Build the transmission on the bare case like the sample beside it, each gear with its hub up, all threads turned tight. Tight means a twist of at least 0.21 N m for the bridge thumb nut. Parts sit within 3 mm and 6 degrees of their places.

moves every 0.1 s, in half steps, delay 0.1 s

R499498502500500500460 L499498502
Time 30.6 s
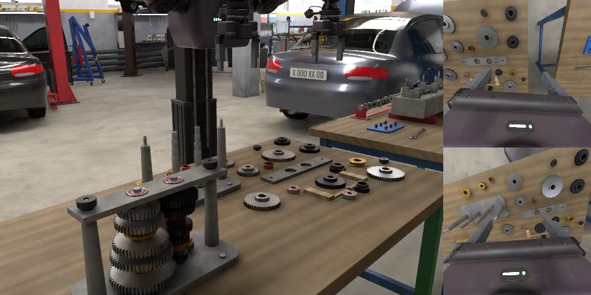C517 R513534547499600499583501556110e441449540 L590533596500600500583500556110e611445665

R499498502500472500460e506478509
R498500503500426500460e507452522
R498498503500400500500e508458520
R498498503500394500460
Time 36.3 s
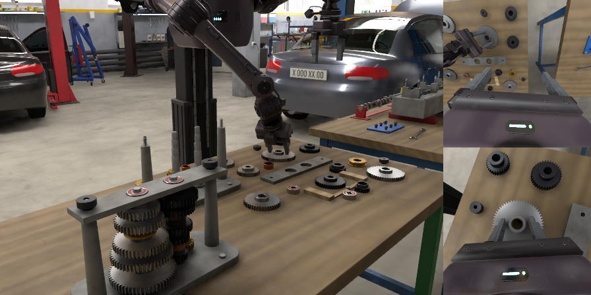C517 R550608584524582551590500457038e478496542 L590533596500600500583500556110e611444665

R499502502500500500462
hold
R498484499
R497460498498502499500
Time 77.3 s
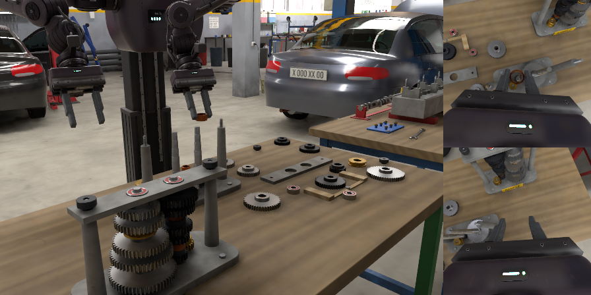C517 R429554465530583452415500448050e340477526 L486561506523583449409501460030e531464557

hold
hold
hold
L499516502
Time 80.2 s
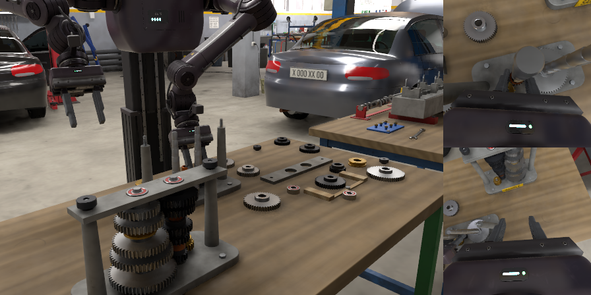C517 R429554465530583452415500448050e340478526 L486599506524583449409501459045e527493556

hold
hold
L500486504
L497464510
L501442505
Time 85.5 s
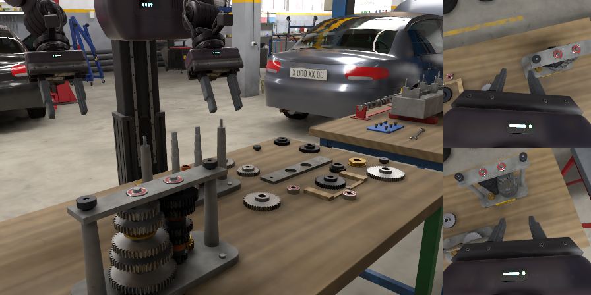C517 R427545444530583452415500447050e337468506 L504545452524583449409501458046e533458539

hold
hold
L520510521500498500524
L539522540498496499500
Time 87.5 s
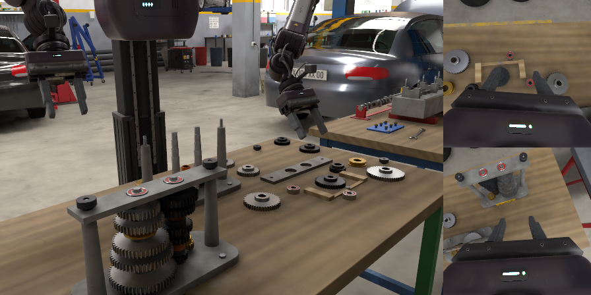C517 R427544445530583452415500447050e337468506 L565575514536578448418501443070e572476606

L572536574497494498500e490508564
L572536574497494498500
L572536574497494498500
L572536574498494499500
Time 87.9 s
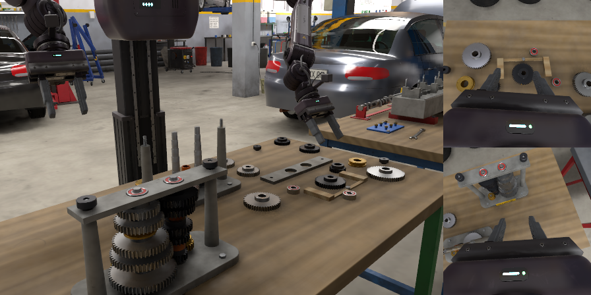C517 R427544445530582452415500447050e337468506 L583585532540575448421500439070e569477623

L571536575498494499500
L571536575497494498500
L571534573497494498500e492512516
L567534571497496498500e494516510
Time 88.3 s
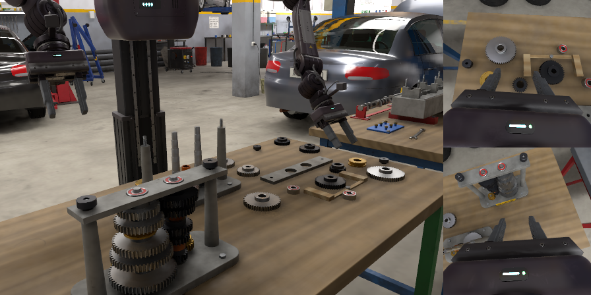C517 R427544445530583452415500447050e337468505 L600593548543574449423500436070e567479628

L556526559498496499500
L539518540498496499500
L518508520
hold
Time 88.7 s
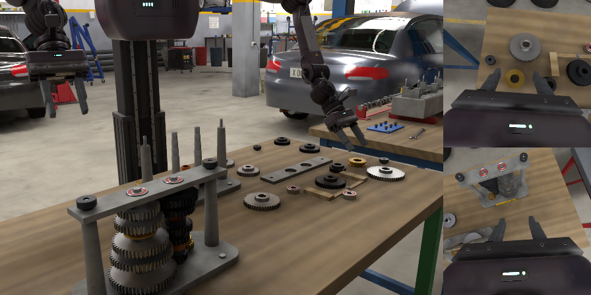C517 R427544445530583452415500447050e337468505 L611599560545573449425499434070e567480629

hold
hold
hold
hold
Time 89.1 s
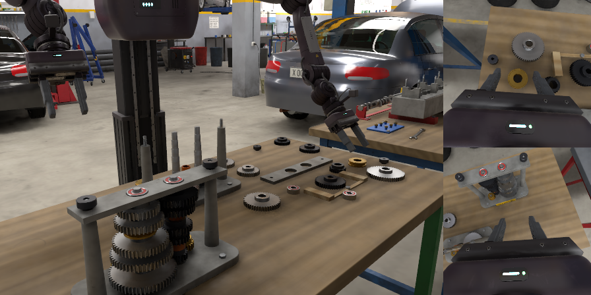C517 R427544445530583452415500447050e337468505 L611598560545573449425500433070e567480629

L498500499
L497500498
L496498500
hold
hold
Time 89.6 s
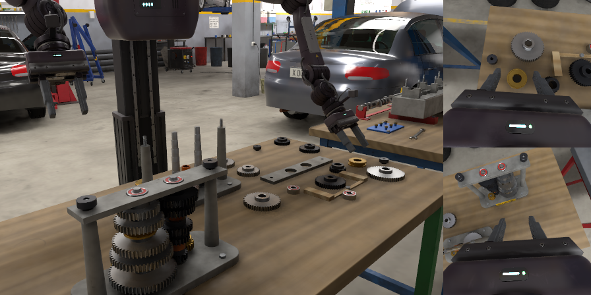C517 R427544445530583452415500447050e337468505 L611599559545573449425500433070e567480629

hold
L499514497
L500530493
L497538493
L498538496
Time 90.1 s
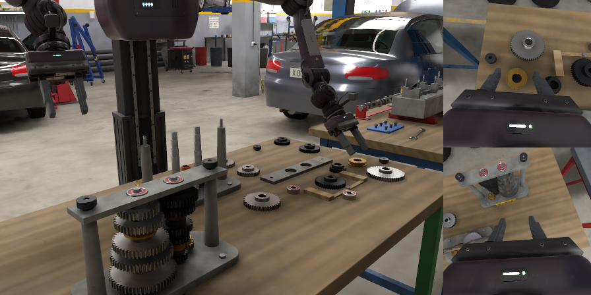C517 R427544445530582452415500447050e337468505 L611602558545573449425500434070e567483626

L497532501
L497522501
L497510501
L499502502
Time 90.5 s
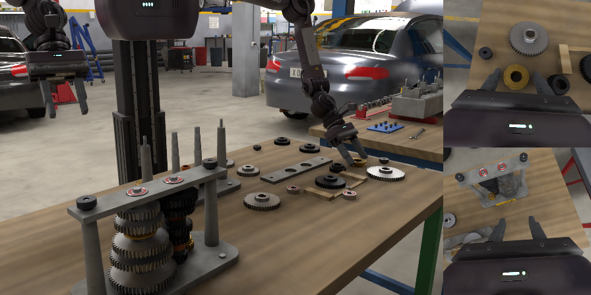C517 R427544445530583452415500447050e337468505 L611610558545573449425499433070e567489620

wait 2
L499498502500500500460
L499498502500500500460
L499498502500500500460
hold
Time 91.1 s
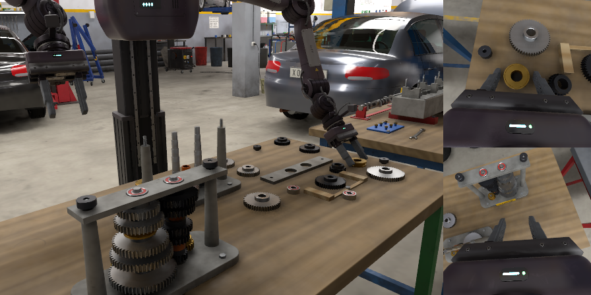C517 R427544445530583452415500447050e337468505 L611610558545573449425499433069e567489620

L498498499500500500460
L498498499500500500490
L498494499500500500490
L492472498500500500490
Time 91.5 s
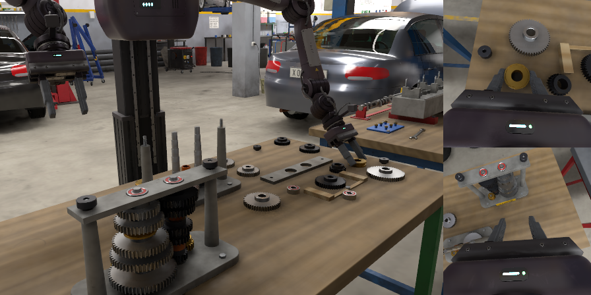C517 R427544445530583452415500447050e337468505 L611610558545573449425499433053e567489620

L483448494
L455440482498498499500
L428444468498496499500
L414452460500496500500
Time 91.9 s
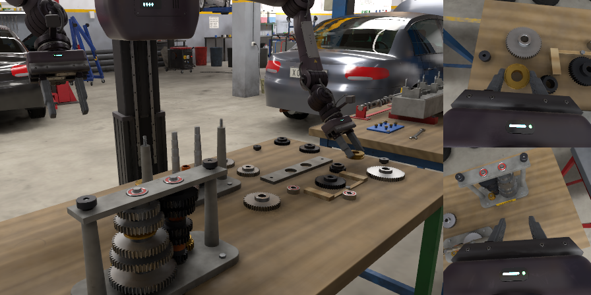C517 R427544445530583452415500447050e337468506 L606601556545573449426499433053e567483626

L410458460500496500500
L411460458
L410460460500496500500
L410460460500496500500e506504478
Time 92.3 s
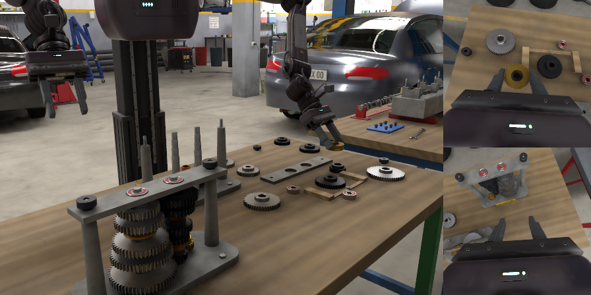C517 R427544445530583452415500447050e337468505 L587592547547573451428500431053e567480629

L410460460500496500500
L411458458498496499500
L410460460498496499500
L410460460500496500500
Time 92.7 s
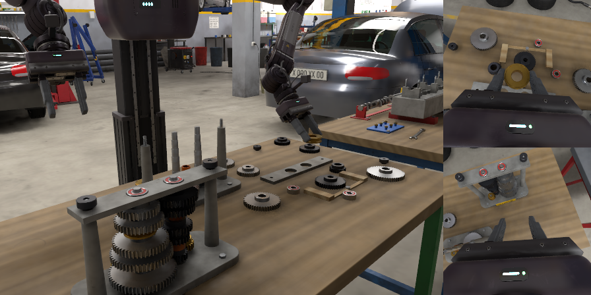C517 R427544445530583452415500447050e337468505 L567583537549573452430500428053e568482624

L410462460
L410460460500496500500
L410460460
L409462462498496499500
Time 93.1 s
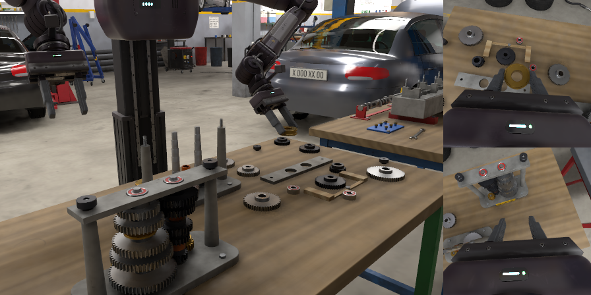C517 R427544445530583452415500447050e337468505 L547574528550573454432500426053e569489614

L410464463498496499500
L410466460500496500500
L410468460499496502500
L408472459499496502500
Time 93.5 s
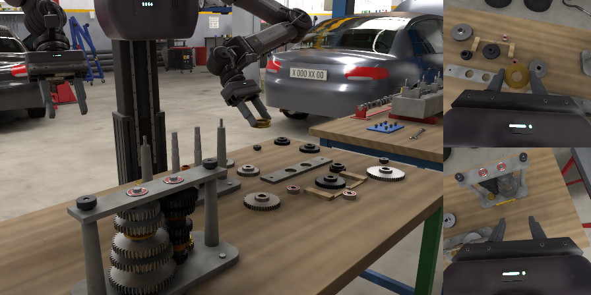C517 R427544445530583452415500447050e337468505 L526566518552573456435500424053e561506604

L406478458498496499500
L405482457498496499500
L406484458
L405488460500496500500
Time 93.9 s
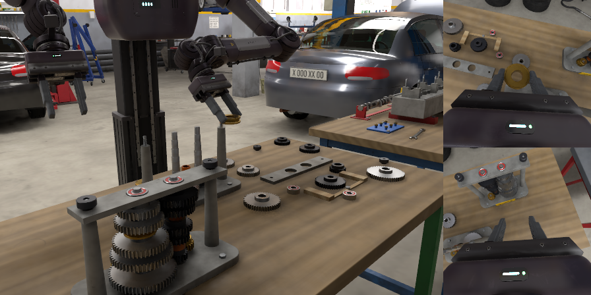C517 R427544445530583452415500447050e337468505 L503561507553573457438500422053e545521582

L404492461
L405494460499496502500
L410496460
L427498470499498502500
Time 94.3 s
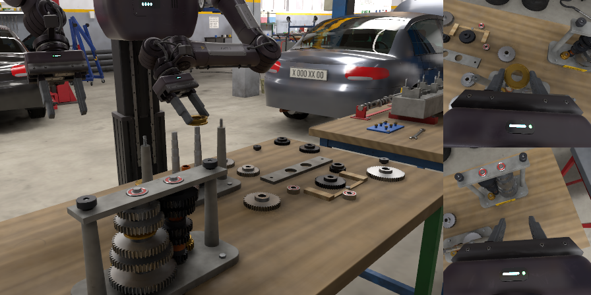C517 R427544445530583452415500447050e337468505 L481560497555573459440500420053e526525566

L449498481
L475498492
L496498500498500499500
hold
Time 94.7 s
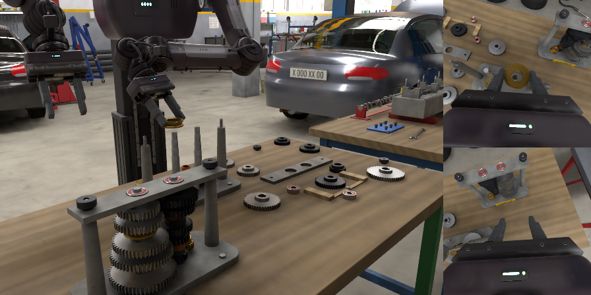C517 R427544445530583452415500447050e338468505 L472560493555573460441500419053e519525562

L502496504500500500500
hold
hold
hold
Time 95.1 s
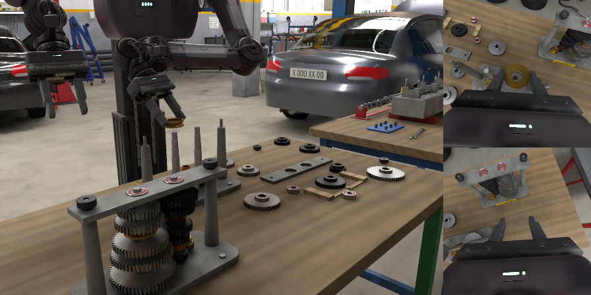C517 R427544445530582452415500447050e337468505 L472560493555573460441500419053e519525562

L501498503
hold
hold
L504514505
L505532508
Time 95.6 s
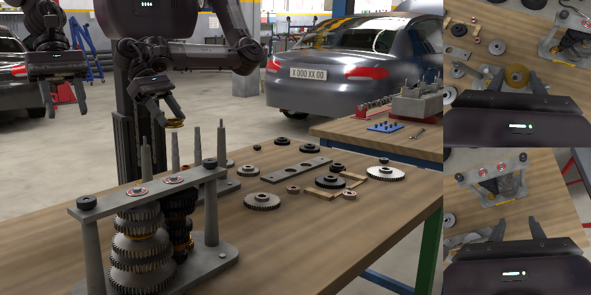C517 R427544445530583452415500447050e337468505 L472560493555573460441500419053e519525562

L505542508
L502546504
L501550503
L498550503
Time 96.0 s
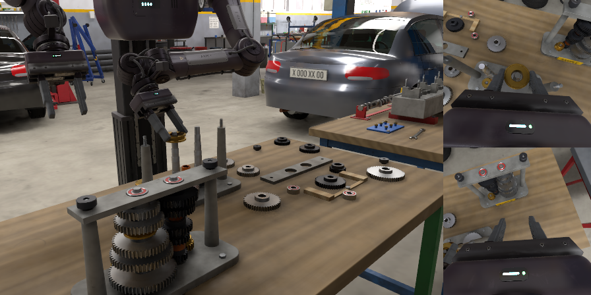C517 R427544445530583452415500447050e337468505 L473571494555573460441500419053e520526563

L498550503
L501550503
L501550503
L501550503
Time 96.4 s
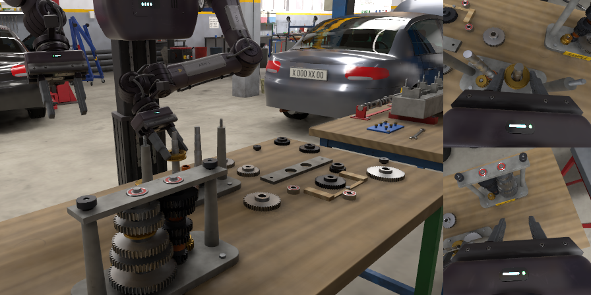C517 R427544445530583452415500447050e337468505 L473584494555573460441500419053e518526562

L500548504
L500544504
L501536503
L501526503
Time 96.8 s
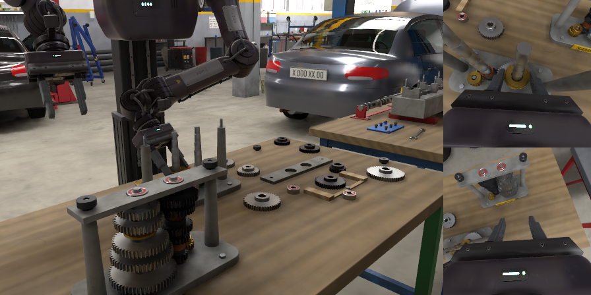C517 R427544445530583452415500447050e337468505 L473595494555573460441500419053e516527562

L501520503
L500518504
L500510504
hold
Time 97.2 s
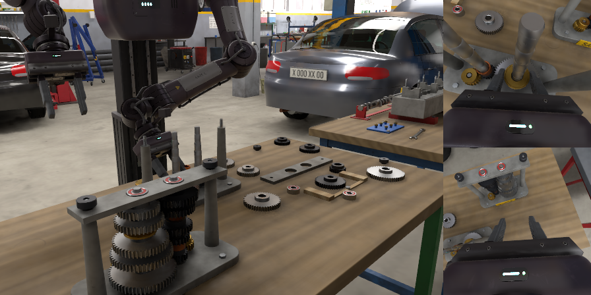C517 R427544445530583452415500447050e337468505 L473599494555573459441500419053e514527562

L501498503
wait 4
L502496504
hold
hold
hold
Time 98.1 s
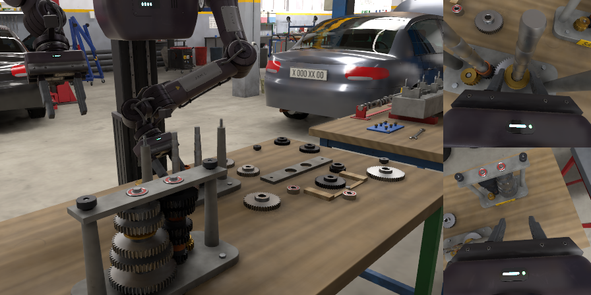C517 R427544445530583452415500447050e337468505 L473599494555573460441500419053e514527562

L502498504500500500515
hold
hold
hold
hold
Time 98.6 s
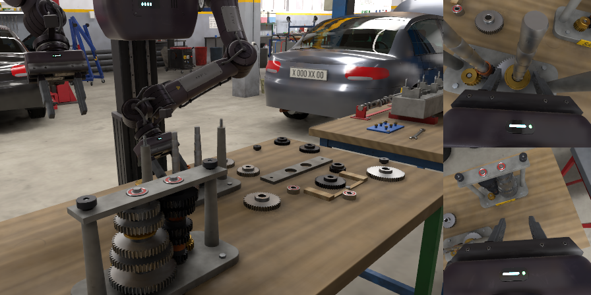C517 R427544445530582452415500447050e338468505 L473599494555573460441500419068e515527562

hold
L495486504
L490462508
L492434509
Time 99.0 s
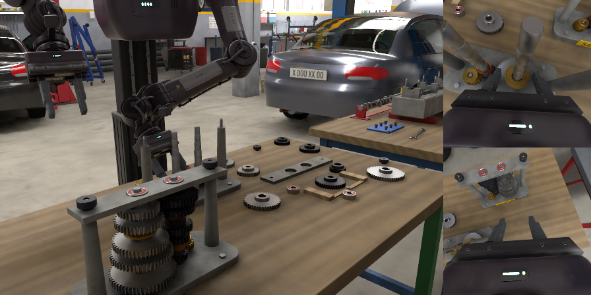C517 R427544445530583452415500447050e338468505 L472595495555573460441500419068e515527562

L496412507
L500400504
L501396503e513494494
L509398508501498498500
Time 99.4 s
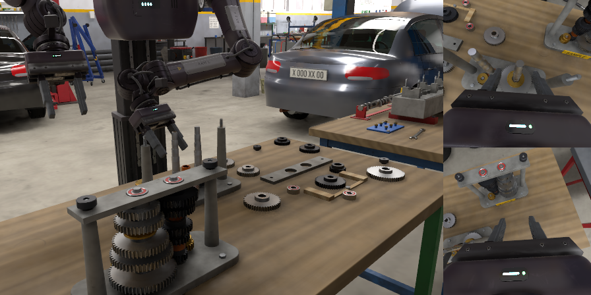C517 R427544445530583452415500447050e338468505 L471577495555573459441499419068e519527563

L522402513
L544418520500496500500
L572448531499494502500
L590480540501492503500
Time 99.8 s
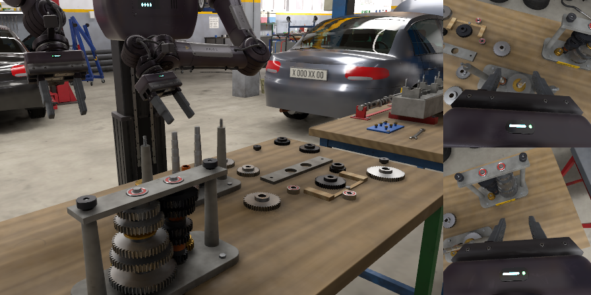C517 R426544445530582452415500447050e337468505 L481557499555574461443499418068e528526568

L595506543502492501500
L595522543502492501500
L592530541501492503500
L590534540501494503500e556480573
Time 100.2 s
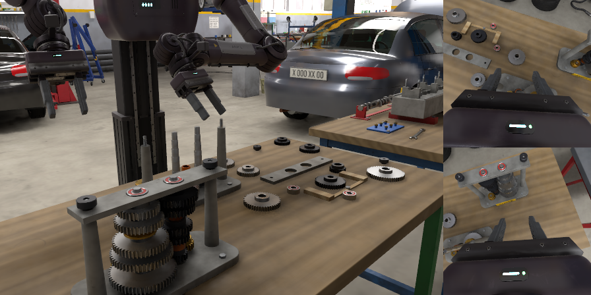C517 R427544445530582452415500447050e337468505 L500560507556575465447499415068e539525579

L590534540502494501500e550476572
L589536542502492504500e541476576
L589536542502492504500e533478578
L592534541501494503500
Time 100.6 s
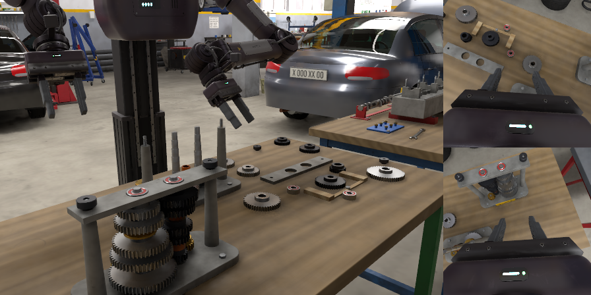C517 R427544445530583452415500447050e337468505 L520568516555577469452499412068e550520596

L592534541501494503500
L589534542501494503500
L590534540502492501500
L590534540502492501500
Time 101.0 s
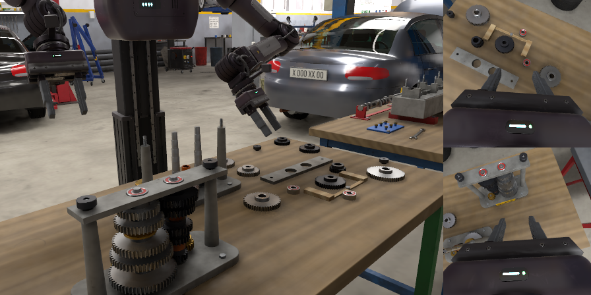C517 R427544445530582452415500447050e337468506 L543576525555579473457499410068e554515618

L589536539501494503500
L589534539501494503500
L592534541501494503500
L592534541501494503500e467510543
